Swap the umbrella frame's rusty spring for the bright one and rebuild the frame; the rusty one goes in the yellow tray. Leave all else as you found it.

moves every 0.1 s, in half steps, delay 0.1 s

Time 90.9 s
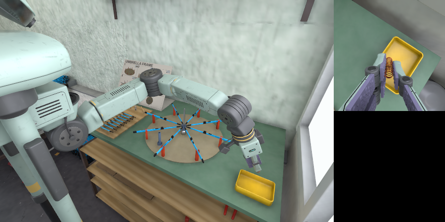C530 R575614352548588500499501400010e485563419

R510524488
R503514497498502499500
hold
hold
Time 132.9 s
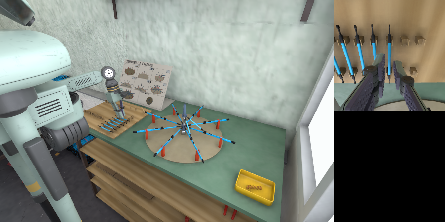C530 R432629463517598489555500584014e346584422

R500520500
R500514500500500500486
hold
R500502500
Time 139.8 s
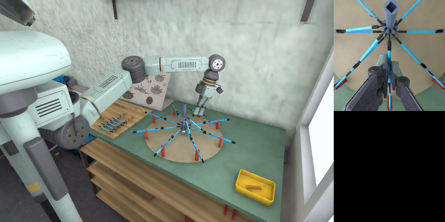C530 R538607435477597496479499598003e461553437

R497510500
R496520499
R494528498
R494528498
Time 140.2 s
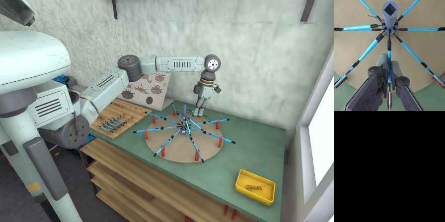C530 R537609435482598496479500598003e458554439

R496524499
R497520500
R497518500
R497516500
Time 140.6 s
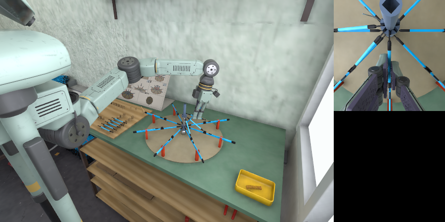C530 R536613435482598496479500598003e457555440

R500512500
R500508500
R500504500
hold
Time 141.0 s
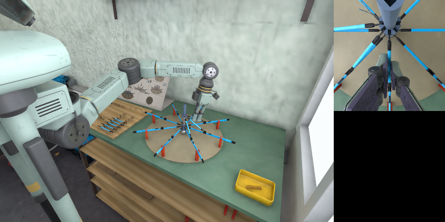C530 R536616435482598496480500598003e457556440

hold
hold
R500502500501500498510
R500502500501500498508
hold
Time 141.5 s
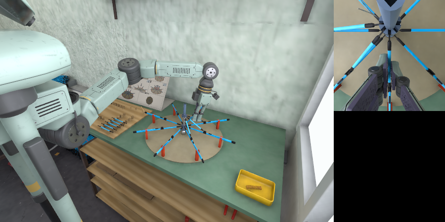C530 R536616435482598496480500598007e457556440

hold
R500492500
R500482500
R502466504
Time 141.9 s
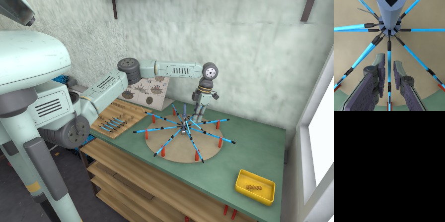C530 R536616435482598496479500598014e457556441

R505452510
R502454528500502500500
R495472551499504502500
R474492567499508502500
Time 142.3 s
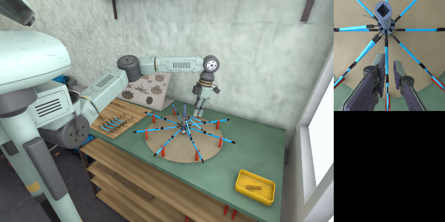C530 R537608437482598496480500598014e457553439

R446504565502514501500
R416508551503520500500
R389510539500524500500
R374512526499526502500
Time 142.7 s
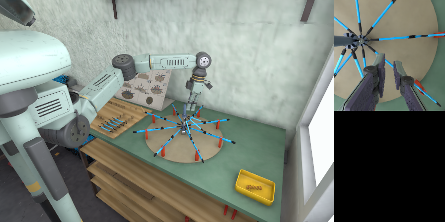C530 R527607450481598499489499599014e448552443

R372514516499526502500
R370514512500526503500
R370512509500526503500
R370512506499526502500
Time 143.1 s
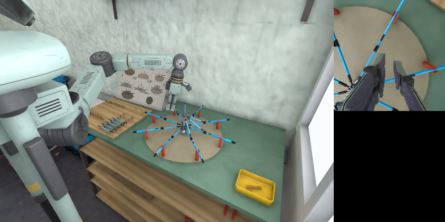C530 R500610454481598502508499600014e421550449

R366512505499526502500
R367514506499526502500
R367514506499526504500
R366514505499526504500e372520461
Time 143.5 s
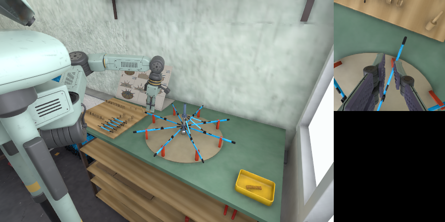C530 R470613456482598506529499596014e387551444

R367514506500526503500
R373518506499524502500
R384524505499522502500
R404530504500520503500
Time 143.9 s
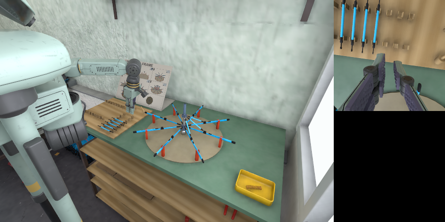C530 R443616457483598510545499589014e362556433

R425538504500516503500
R455538503
R480532501499504502500
R494520500
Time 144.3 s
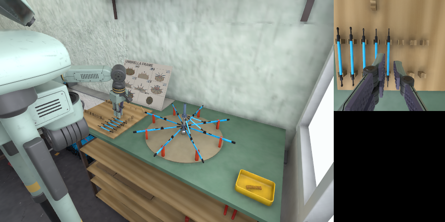C530 R430624458483598511553499585014e353561426

hold
R500502500
hold
hold
R500512500
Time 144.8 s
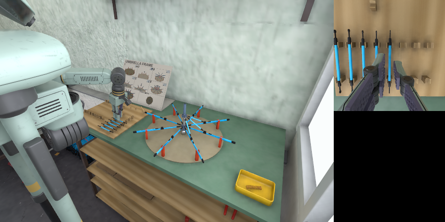C530 R429626458483598511554500584014e353561426

R500524500
R500530500
R500526500
R500520500
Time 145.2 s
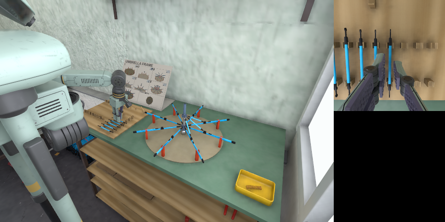C530 R429630458482598511554500584014e353563427

R500514500500500500486
hold
hold
R500500500
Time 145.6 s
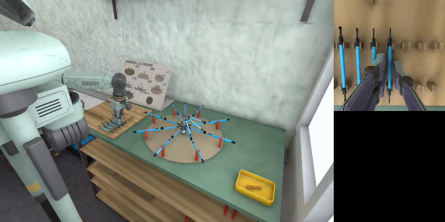C530 R429633458482598511554500584009e353565427

hold
hold
R500498500
R500488500
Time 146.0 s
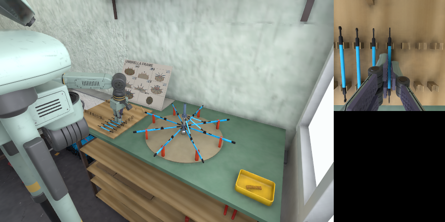C530 R429633458483598511554500584003e353565427

R503474500
R511454499498504499500
R527438500497512497500
R557434499497524495500
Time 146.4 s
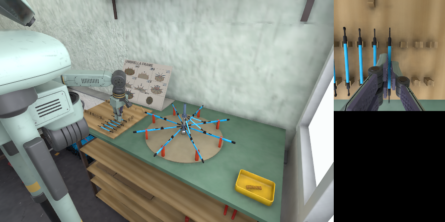C530 R430627458483598511555500584003e353562427

R582442497494534492500
R602456496491544489500
R610470495488548490500
R613480495488548490500
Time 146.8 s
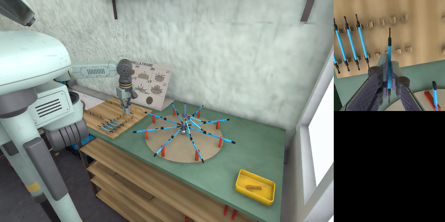C530 R446615457491599510572500569003e363559434

R616482495487550491500
R614482493488550492500
R613482495488548492500
R613482495487548494500
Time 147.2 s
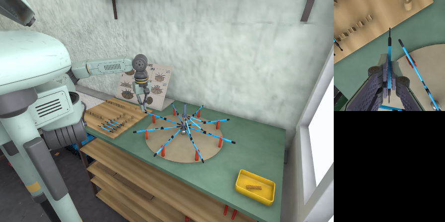C530 R472611456499600501593501536003e386561447

R613482495485548495500
R612482494486548498500
R613482492486550498500e619494513
R612482494486548498500e623482501
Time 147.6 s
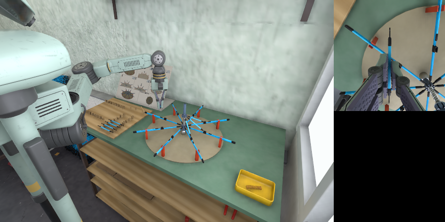C530 R495607455499599490600501502003e410562452

R610482495486548501500e628488492
R609484494487548502500e638486482
R604486493487546502500e635480469
R590490491490540502500
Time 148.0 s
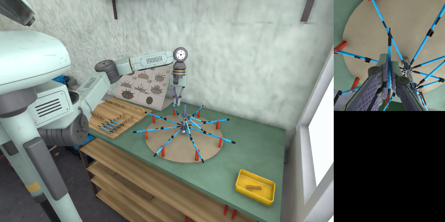C530 R515604453494598481596500471003e431560451

R571496488492534503500
R543512481496524502500e558498476
R518522476499514502500e520490489
R497522479e490492502
